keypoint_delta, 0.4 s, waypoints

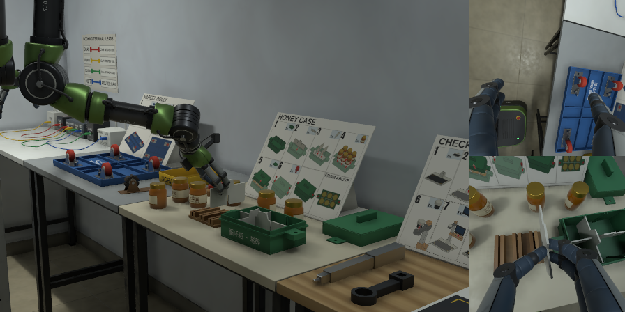R -40 393 1573, 54 81 23, 54 -12 -83, 0, tips 0 -7 144, 12 7 146, -12 6 147. L -823 259 2262, 2 97 24, 76 -17 63, 126, tips 0 75 145, 12 -74 147, -12 -74 147. Base. Camera 507, 0 19 98, 100 0 0

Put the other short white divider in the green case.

R562468420501500499501500499t500527482i500478488m500475486 L501500500 B500500501
